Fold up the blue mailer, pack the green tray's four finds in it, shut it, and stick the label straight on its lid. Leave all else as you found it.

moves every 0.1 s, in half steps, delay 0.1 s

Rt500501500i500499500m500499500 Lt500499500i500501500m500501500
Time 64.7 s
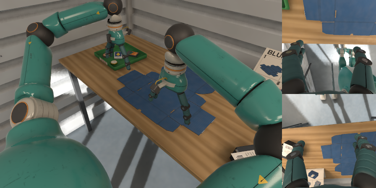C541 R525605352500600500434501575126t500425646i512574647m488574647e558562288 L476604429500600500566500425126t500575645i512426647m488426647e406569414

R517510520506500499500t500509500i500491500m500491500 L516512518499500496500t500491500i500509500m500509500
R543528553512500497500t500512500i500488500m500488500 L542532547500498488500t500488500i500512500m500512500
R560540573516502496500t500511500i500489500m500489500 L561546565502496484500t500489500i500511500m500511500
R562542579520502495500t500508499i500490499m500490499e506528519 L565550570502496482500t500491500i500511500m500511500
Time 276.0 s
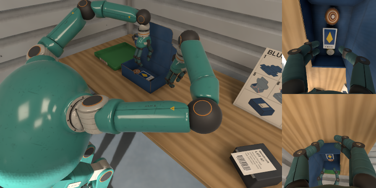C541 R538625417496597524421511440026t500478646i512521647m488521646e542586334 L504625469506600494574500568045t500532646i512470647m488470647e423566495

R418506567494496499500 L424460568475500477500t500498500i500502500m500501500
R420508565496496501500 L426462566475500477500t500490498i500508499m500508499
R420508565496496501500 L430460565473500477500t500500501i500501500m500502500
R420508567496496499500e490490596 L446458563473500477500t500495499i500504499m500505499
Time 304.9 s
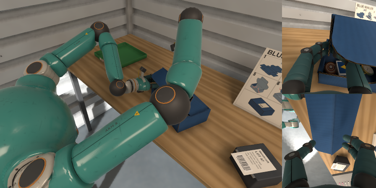C541 R541606389501600498589500545071t500456646i512544647m488543647e516572324 L527630422586520547549491413000t500508645i512494647m488493646e453582456

R500500502502502500500
hold
Rt500501500i500499500m500499500 Lt500482490i500516492m500515493
R502510502498500502500t500503500i500498500m500498500 Lt500491496i500508497m500507497
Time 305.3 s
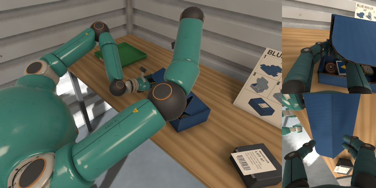C541 R540606391498600499591502541071t500456646i512544647m488543647e516573326 L527630422586520547549491413000t500508645i512494647m488493646e453582456

R504524501497500506500t500507500i500495500m500495500 Lt500501500i500499500m500500501
R504536503497500508500t500501500i500499500m500499500e503514506 Lt500502500i500498500m500498500
R504538503497502508500t500498500m500501500 Lt500503500i500497500m500497500
R502528502i500502500 Lt500503499i500497499m500497499
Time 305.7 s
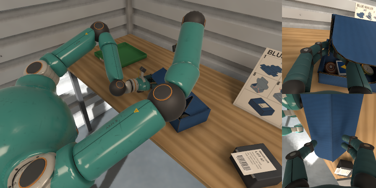C541 R541611391494600497591507541064t500459646i512541647m488541647e516576328 L527630422586519547549491413001t500510645i512491647m488491647e453582456

Lt500508500i500490499m500492499
R502502500 Lt500509500i500488499m500490499
Rt500499500 Lt500507501i500491500m500490499
L485498494i500496501
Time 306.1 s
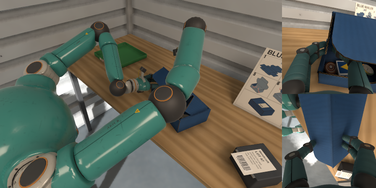C541 R541614391492600497591508541069t500456646i512542647m488542647e517576328 L527630422586519547549491413018t500518645i512482646m488482646e453582456

L464492484t500503501i500499501m500498501e499488496
L450488484498498502500t500506500i500495500m500496501e498470488
L447488493497496506500t500506500i500496500m500497501e491458489
L454490518494494515500m500498500e465458510
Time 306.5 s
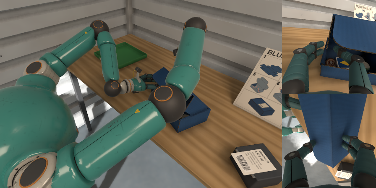C541 R541614391492600497591508541069t500456645i512542647m488542647e517576328 L519628420586521547549491414028t500523646i512478647m488477647e452576455

L464496551487490524500e432468539
L469498571483488528500e412484554
L471498572484488532500i500499500m500499500e406492554
L481494571482490533500t500509500i500490500m500491500e409490542
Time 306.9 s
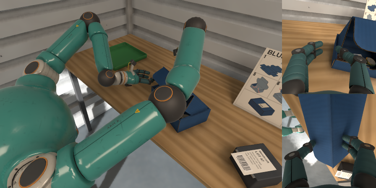C541 R541614391492600497591508541069t500456645i512542647m488543647e517577328 L511628431577540550557493418033t500526645i512476647m488476647e435572465

Rt500501500 L499490571482496533500t500517500i500482500m500483500
L519488568482504533500t500524500i500476500m500476500
L536486564482512531500t500523500i500477500m500477500
L548482558483518528500
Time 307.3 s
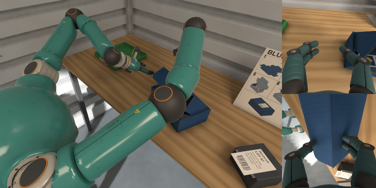C541 R541614391492600497591508541069t500456645i512542647m488543647e517576328 L512626446563564544559497419070t500544646i512457647m488457647e420571470

L551480556483518528500
L540484541487514522500
L518494518
hold
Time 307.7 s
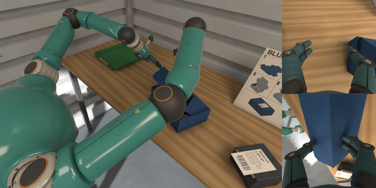C541 R541614391492600497591508541069t500456645i512542647m488543647e517576328 L521623456555578529550497414092t500555646i512446647m488446647e420571470

hold
L498500500
hold
hold
R500500502 L498502500
